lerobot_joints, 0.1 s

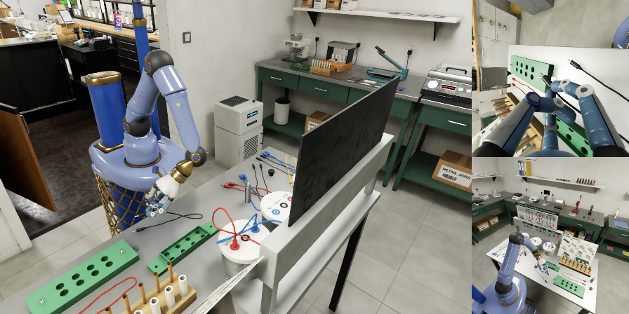R joints -2 30 -4 124 -52 59 -24, 369 -184 111, -26 -70 -67, 33 59 -74, 16, tips 0 28 102, 7 5 143, -9 6 144. Torso joints 580. Base. Camera 1102 -564 794, -57 64 -51, 75 67 2
{"j1.pos": -2.3, "j2.pos": 30.0, "j3.pos": -4.2, "j4.pos": 124.1, "j5.pos": -52.5, "j6.pos": 58.9, "j7.pos": -23.7, "grip.pos": 11, "thumb_x.pos": 0.0, "thumb_y.pos": 28.2, "thumb_z.pos": 102.4, "index_x.pos": 6.9, "index_y.pos": 5.4, "index_z.pos": 143.5, "middle_x.pos": -8.7, "middle_y.pos": 5.8, "middle_z.pos": 144.3, "t1.pos": 579.7, "forward.pos": 0.0, "left.pos": 0.0, "turn_left.pos": 0.0}

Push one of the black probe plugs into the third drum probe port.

{"j1.pos": -3.5, "j2.pos": 19.3, "j3.pos": -2.7, "j4.pos": 124.4, "j5.pos": -47.7, "j6.pos": 64.2, "j7.pos": -26.7, "grip.pos": 9, "thumb_x.pos": 0.0, "thumb_y.pos": 28.2, "thumb_z.pos": 100.2, "index_x.pos": -7.5, "index_y.pos": 2.7, "index_z.pos": 135.1, "middle_x.pos": 6.8, "middle_y.pos": 2.4, "middle_z.pos": 135.3, "t1.pos": 579.7, "forward.pos": 0.1, "left.pos": 0.0, "turn_left.pos": 0.0}
